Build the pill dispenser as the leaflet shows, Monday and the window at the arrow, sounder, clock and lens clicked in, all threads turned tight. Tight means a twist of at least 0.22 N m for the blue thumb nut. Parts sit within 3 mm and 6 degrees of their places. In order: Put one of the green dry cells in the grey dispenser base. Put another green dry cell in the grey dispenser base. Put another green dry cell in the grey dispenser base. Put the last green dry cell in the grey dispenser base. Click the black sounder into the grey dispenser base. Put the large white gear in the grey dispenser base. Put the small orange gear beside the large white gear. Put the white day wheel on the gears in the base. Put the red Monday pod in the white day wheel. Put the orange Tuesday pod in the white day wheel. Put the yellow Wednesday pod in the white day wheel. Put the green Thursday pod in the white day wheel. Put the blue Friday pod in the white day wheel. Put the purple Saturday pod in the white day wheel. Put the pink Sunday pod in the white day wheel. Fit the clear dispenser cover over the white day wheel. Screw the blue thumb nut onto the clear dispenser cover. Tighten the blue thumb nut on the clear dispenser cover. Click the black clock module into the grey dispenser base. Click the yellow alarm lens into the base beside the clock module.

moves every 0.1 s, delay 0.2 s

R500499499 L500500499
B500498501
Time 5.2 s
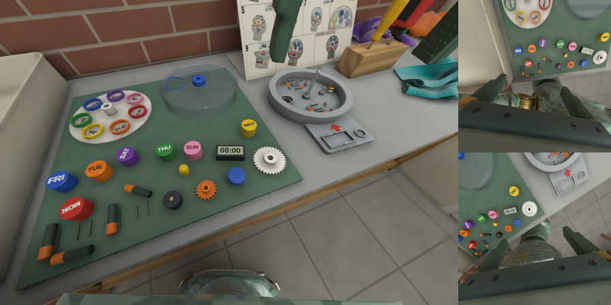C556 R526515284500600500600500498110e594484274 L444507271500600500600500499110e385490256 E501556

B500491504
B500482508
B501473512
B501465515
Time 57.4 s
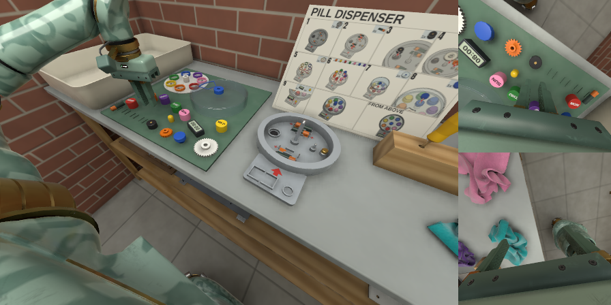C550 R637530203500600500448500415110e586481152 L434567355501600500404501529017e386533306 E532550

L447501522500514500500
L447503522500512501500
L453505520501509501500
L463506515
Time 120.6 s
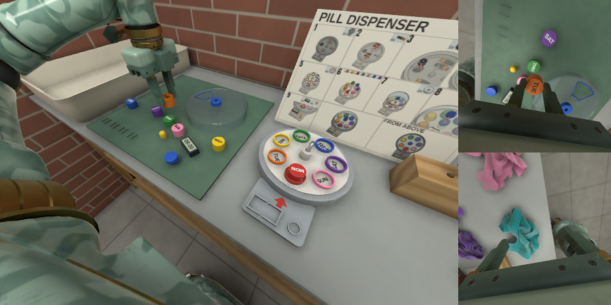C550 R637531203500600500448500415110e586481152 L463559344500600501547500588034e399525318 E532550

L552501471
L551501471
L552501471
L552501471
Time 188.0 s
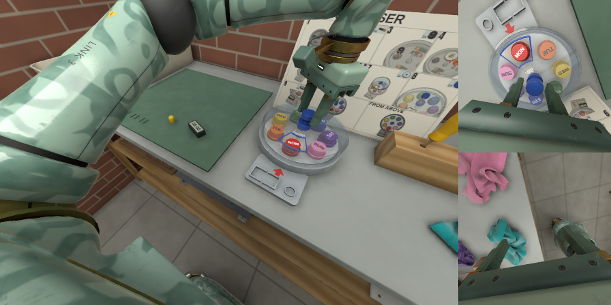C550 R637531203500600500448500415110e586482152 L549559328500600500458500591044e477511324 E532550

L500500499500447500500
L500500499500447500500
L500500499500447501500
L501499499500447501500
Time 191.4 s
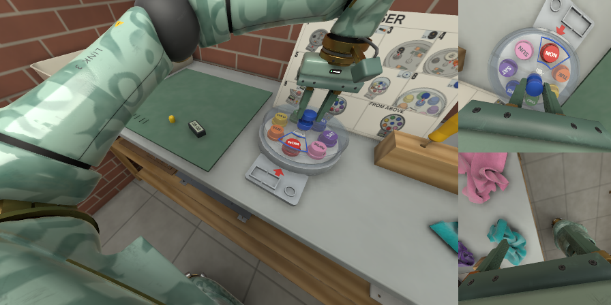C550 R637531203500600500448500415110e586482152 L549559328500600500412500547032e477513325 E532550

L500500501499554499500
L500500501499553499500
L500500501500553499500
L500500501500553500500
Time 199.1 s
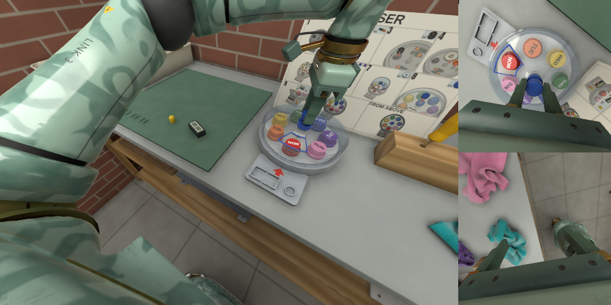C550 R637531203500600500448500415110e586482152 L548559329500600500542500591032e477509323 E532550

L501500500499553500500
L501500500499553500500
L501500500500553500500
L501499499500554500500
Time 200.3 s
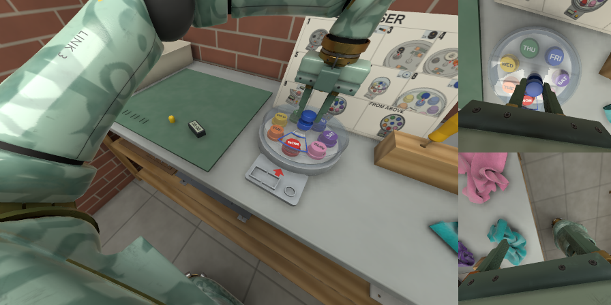C550 R637531203500600500448500415110e586482152 L549559329500600500585500448032e478506321 E532550

hold
L499499500500496500500
L499499499500477500500e499504502
L499499500500457500500
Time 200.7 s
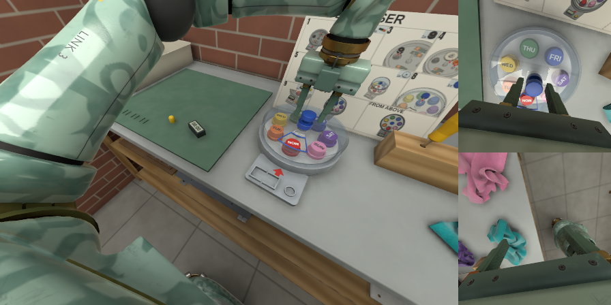C550 R637531203500600500448500415110e586482152 L549559329500600500587500450044e478506321 E532550

L498500500500449500500
L498500500500447500500
L499499499500447500500
L499499499500447500500
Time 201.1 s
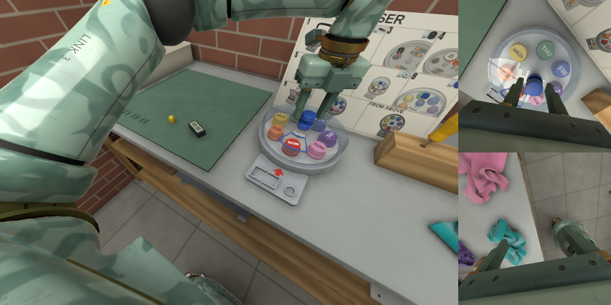C550 R637531203500600500448500415110e586482152 L549559329500600500598500519044e477508323 E532550

L499500499501447500500
L499500498501447500500
L499499498500447500500
L499499499500446500500
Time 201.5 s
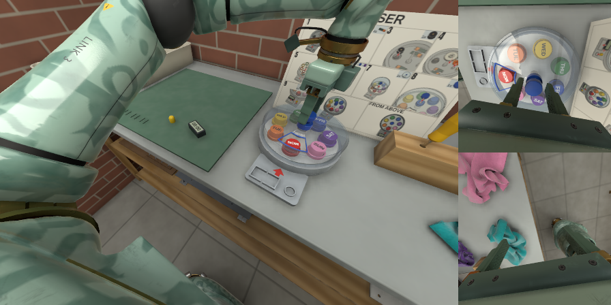C550 R637531203500600500448500415110e586482152 L549559329500600500555500584044e477509323 E532550

L499500499500446500500e500507503
L499500498500447500500
L500499499500447500500
L500499499500447501500
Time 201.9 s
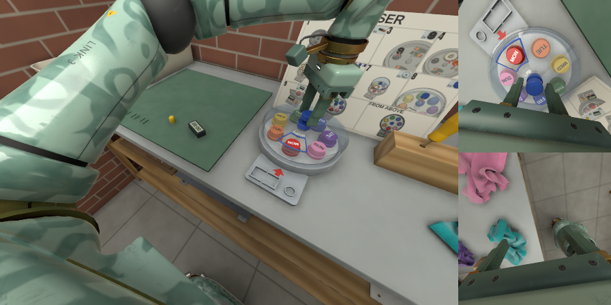C550 R637531203500600500448500415110e586482152 L549560329500600500477500597044e477511324 E532550

L500500499500447501500
L501500499501447500500
L501499499501447500500
L500499499500447500500e502510503
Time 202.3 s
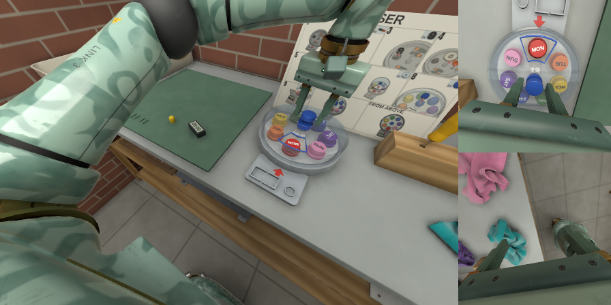C550 R637531203500600500448500415110e586482152 L549560328500600500414500551044e477513325 E532550

L500500499500446500500
L501500500500446501500
L501499499500447501500
L500499499501447500500
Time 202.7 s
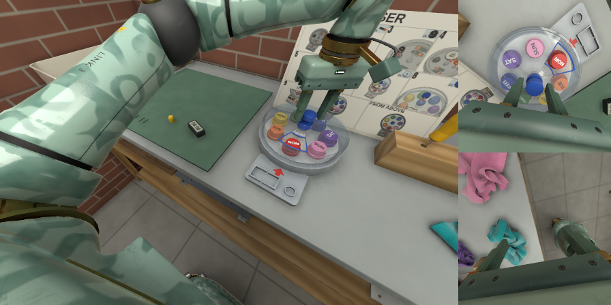C550 R637530203500600500448500415110e585481152 L549559328500600500404500473044e478516325 E532550

L500500500501447500500
L500500501500447500500
L500499500500447500500
L500499500500451500500
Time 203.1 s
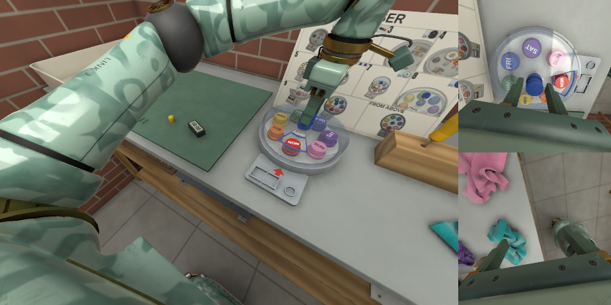C550 R637530203500600500448500415110e585481152 L549559328500600500453500412044e479519326 E532550

L500500500500469500500
hold
hold
hold
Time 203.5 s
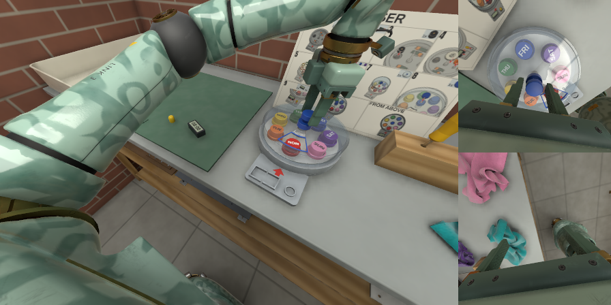C550 R637530203500600500448500415110e585481152 L550559328500600500498500400044e480521326 E532550

L499499500500500500485
hold
hold
hold
L500500499500512500496
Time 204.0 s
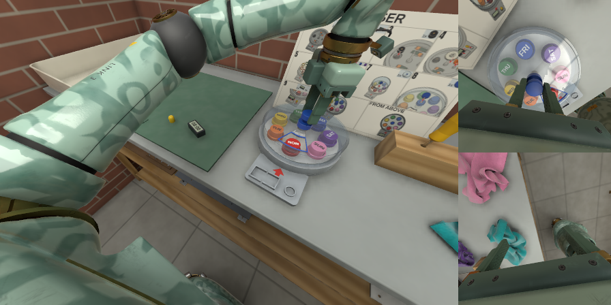C550 R637530203500600500448500415110e585481152 L549559329500600500498500400033e479521326 E532550

L500500499500534500500
L499500499500548500500
L499500499500553500500
L499500499500553500500
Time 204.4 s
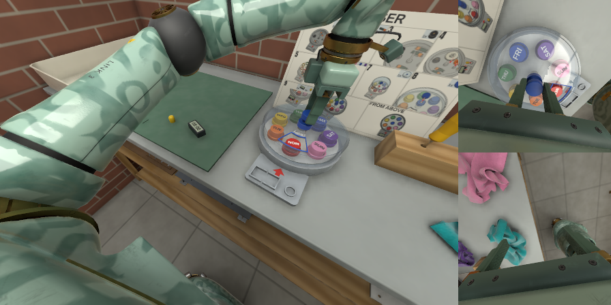C550 R637530203500600500448500415110e586481152 L550559328500600500457500410032e479519326 E532550

L499500499500553500500
L499500500500553500500
L499500500500553500500e498496499
L499500500500553500500
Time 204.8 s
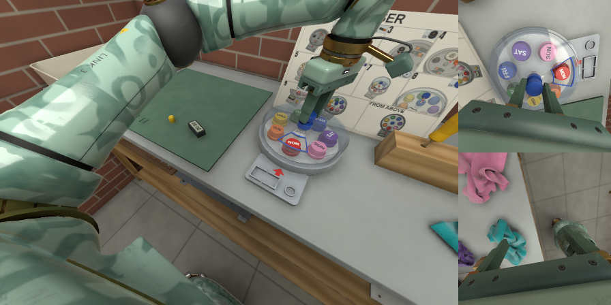C550 R637530203500600500448500415110e586481152 L549559328500600500405500469032e478515325 E532550

L499500500500554500500
L499500501500554500500
L499500501500553500500
L499500501500553499500
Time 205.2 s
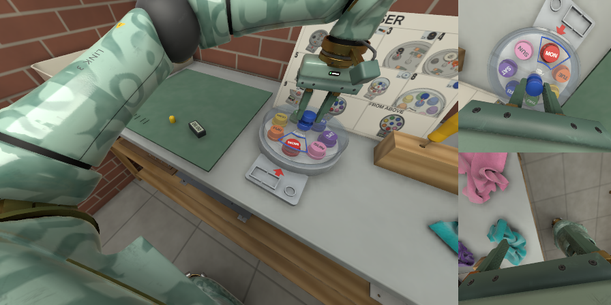C550 R637531203500600500448500415110e586482152 L549560328500600500412500547032e478513325 E532550

L500500501499553499500
L500500501499553500500
L500500501499553500500
L500500501500554499500
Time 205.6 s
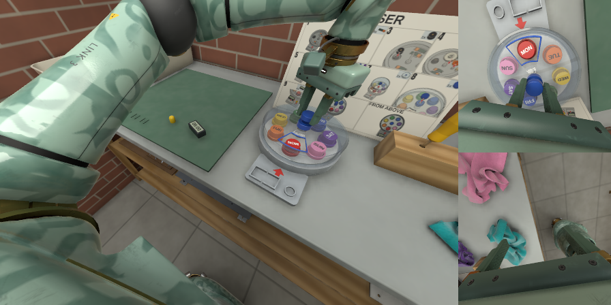C550 R637531203500600500448500415110e586482152 L549560329500600500463500593032e477511324 E532550

L501500501499554499500
L501500501499553500500
L501500501500553500500
L501500500500553499500
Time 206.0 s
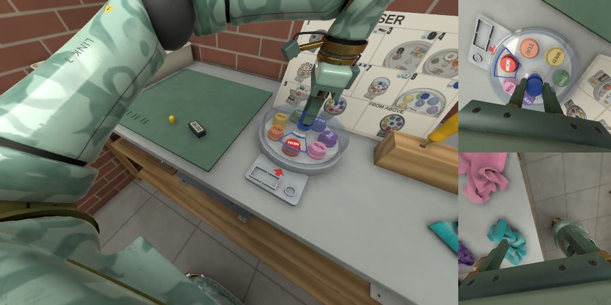C550 R637531203500600500448500415110e586482152 L549560329500600500542500591032e477509323 E532550

L501500500499553500500e502502500
L501500500499554500500
L501500500500554500500
L501500500500553500500
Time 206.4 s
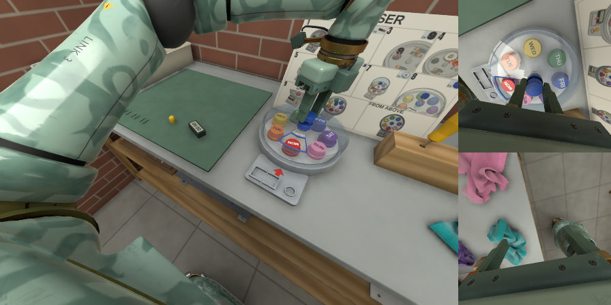C550 R637531203500600500448500415110e586482152 L549560329500600500597500524032e477508323 E532550

L501499499500553500500
L501499499500542500500
L500499500500520500500
L500499500
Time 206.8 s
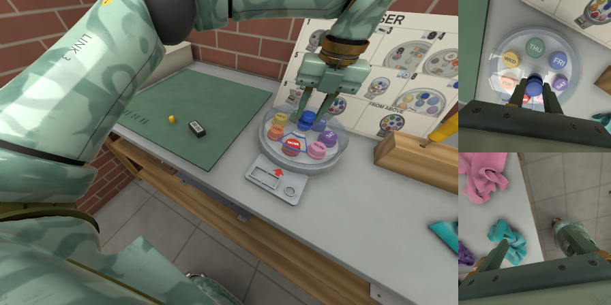C550 R637531203500600500448500415110e586482152 L549560329500600500588500452032e478507322 E532550

hold
hold
L500499500500500500512
hold
hold
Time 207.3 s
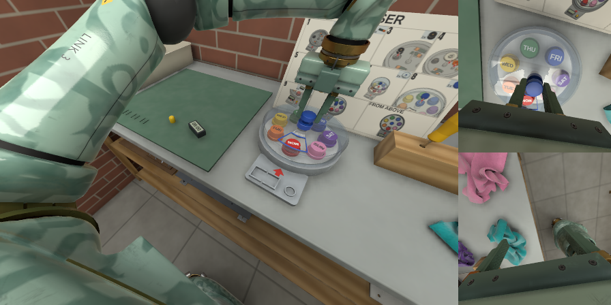C550 R637531203500600500448500415110e586482152 L549560329500600500586500448041e478507322 E532550

hold
L499500499500488500500
L499500499500467500500
L498499500500452500500
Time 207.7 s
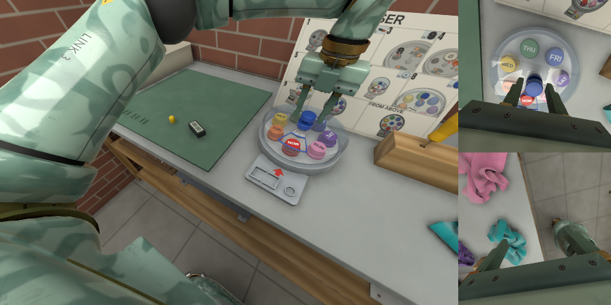C550 R637531203500600500448500415110e586482152 L549560329500600500589500454044e478507322 E532550

L498499500500447500500
L499500500500446500500
L499500499501447500500
L499499499501447500500
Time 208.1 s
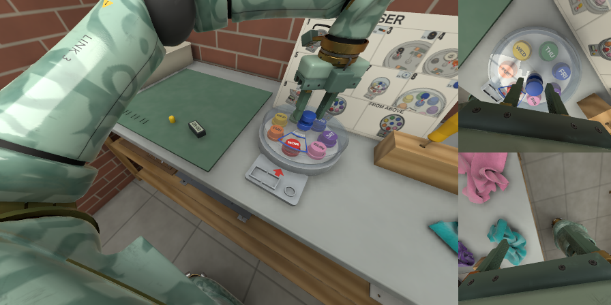C550 R637531203500600500448500415110e586482152 L549560329500600499596500529044e478508323 E532550

L499499499500447500500
L499500499500447500500
L499500498501447500500
L499499498501447500500
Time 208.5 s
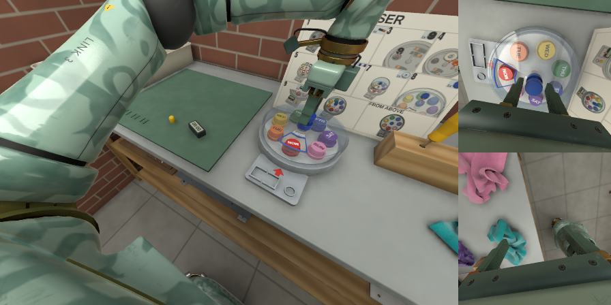C550 R637531203500600500448500415110e586482152 L549560329500600500546500589044e477509323 E532550

L499499499500447500500e500507503
L500500499500446500500
L500500499500446500500
L500499498500447500500
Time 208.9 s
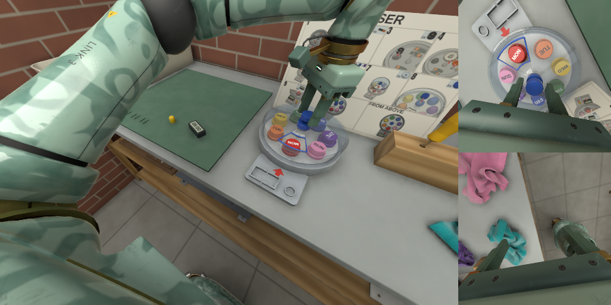C550 R637531203500600500448500415110e586482152 L549560329500600500468500595044e477511324 E532550

L500499499501447500500
L500500499501447501500
L501500499500447501500
L501499499500447500500
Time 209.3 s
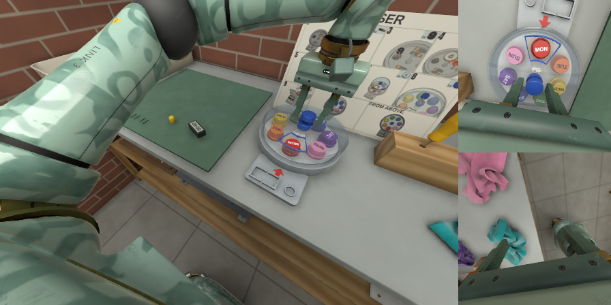C550 R637531203500600500448500415110e586482152 L549560328500600500409500542044e478513325 E532550

L500499499500447500500
L500500500500447500500e503509502
L501500500500447500500
L501500500500447500500
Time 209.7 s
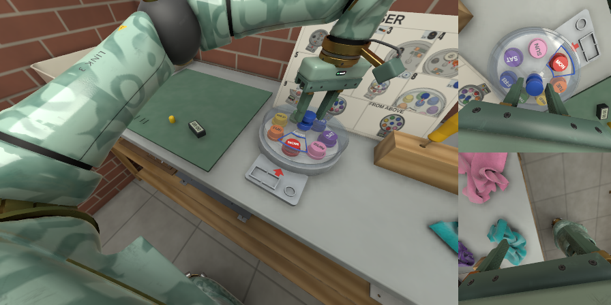C550 R637531203500600500448500415110e586482152 L549560328500600500407500464044e478516325 E532550

L500499500501447501500
L500499500500447501500
L500499500500446500500
L500500501500458500500
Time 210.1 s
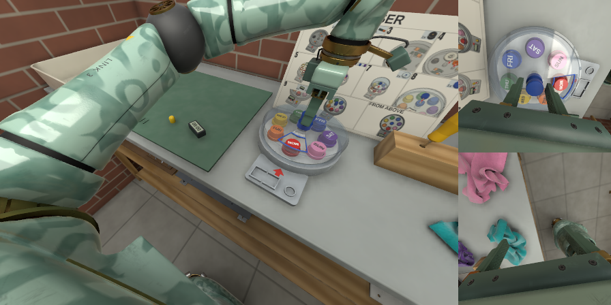C550 R637531203500600500448500415110e586482152 L550560329500600500461500408044e479519326 E532550

L499500500500480500500
hold
hold
hold
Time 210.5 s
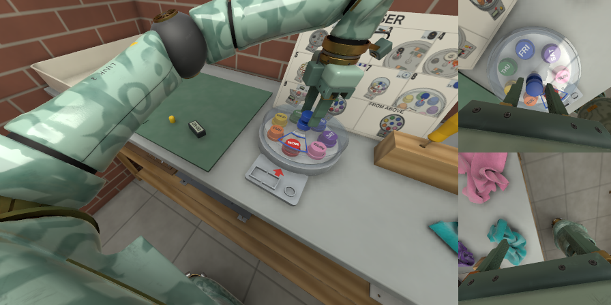C550 R637531203500600500448500415110e586482152 L550560329500600500499500400044e480521326 E532550

L500499500500501500484
hold
hold
hold
L500500499500512500500
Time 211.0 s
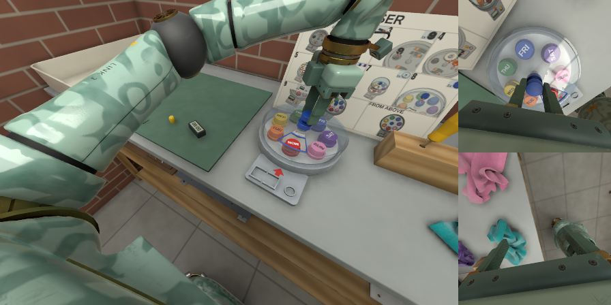C550 R637531203500600500448500415110e586482152 L550560329500600500498500400032e480521326 E532550

L499501499500533500494
L499502499500549500500e498497500
L499503499500553500500
L499503499500554499500
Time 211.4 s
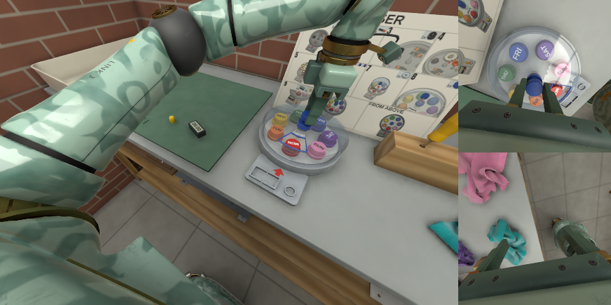C550 R637531203500600500448500415110e586482152 L550560329500600500456500410032e479519326 E532550

L499503499500554499500
L499503500500554500500
L499503500500555500500
L499503500500555499500
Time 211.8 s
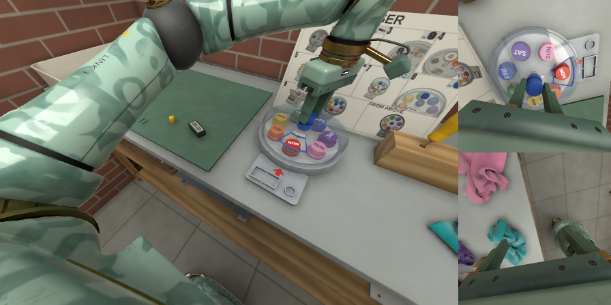C550 R637531203500600500448500415110e586482153 L549560328500600500405500470032e479516325 E532550

L499503500500554499500
L499503501500554499500
L499503501500554499500
L499503501500554500500
